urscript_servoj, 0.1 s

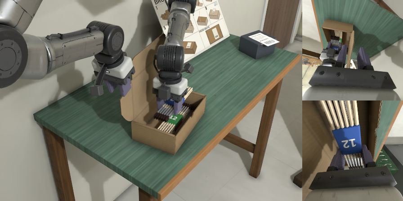R joints 9 9 -113 95 5 -83 19, -38 35 105, -1 0 -100, -100 -6 1, 46. L joints -5 60 -85 137 -1 -61 1, 39 185 236, 1 -28 -96, 100 5 0, 30. Torso joints 660. Base. Camera -476 836 770, 44 -69 -58, -85 -53 -1
servoj([0.1495, 0.1486, -1.9764, 1.6513, 0.0866, -1.4537, 0.3334]) # right
rq_move(130) # right
servoj([-0.0888, 1.0468, -1.4806, 2.3966, -0.0104, -1.0688, 0.0093]) # left
rq_move(172) # left
set_torso([0.660])
set_base([0.000, 0.000, 0.0000])

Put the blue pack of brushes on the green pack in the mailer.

servoj([0.1488, 0.1495, -1.9756, 1.6458, 0.0862, -1.4479, 0.3338]) # right
rq_move(141) # right
set_base([0.000, 0.000, -0.0001])
